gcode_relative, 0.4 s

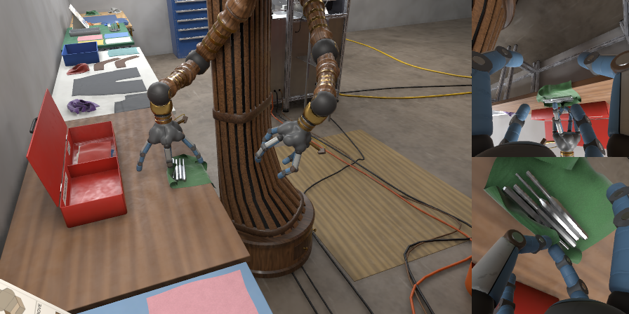R -120 -624 905, 0 0 -100, 63 -78 0, 0, tips 0 -10 175, 116 0 177, 0 8 174, -116 0 177. L 241 -474 932, -56 -12 -82, 71 -57 -40, 119, tips 0 70 179, 70 0 179, 0 -69 179, -69 0 179. Base. Camera 654 -1505 1599, -42 75 -51, 88 47 -3

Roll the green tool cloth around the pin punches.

T1 G91 G1 X8.2 Y8.8 Z2.0 A0.0 B0.1 C1.0 S0.0
T2 G91 G1 X0.0 Y0.0 Z0.0 A0.0 B0.0 C0.0 S119.5
